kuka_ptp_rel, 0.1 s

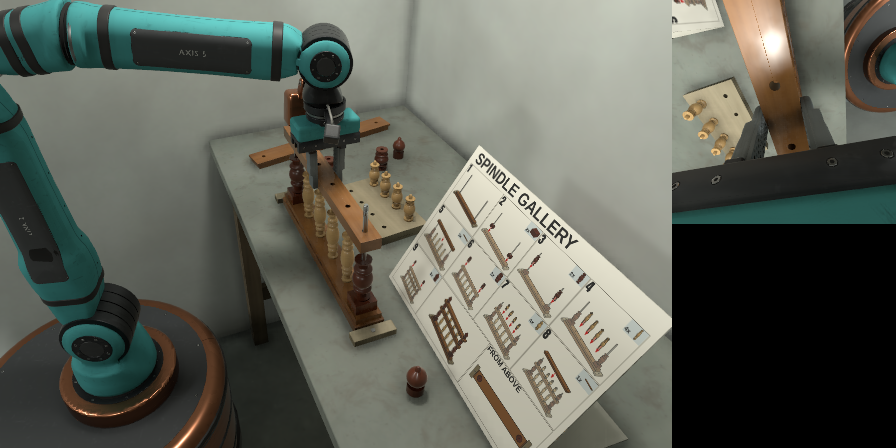R joints 7 -10 107 -1 83 -107, 548 -60 190, 0 -1 -100, -98 -18 1, 36. Camera 413 -864 718, 15 78 -61, 98 -19 0

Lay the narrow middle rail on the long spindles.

PTP_REL {A1 0.00, A2 0.05, A3 0.59, A4 0.00, A5 -0.64, A6 0.01}
GRIP(0.0)
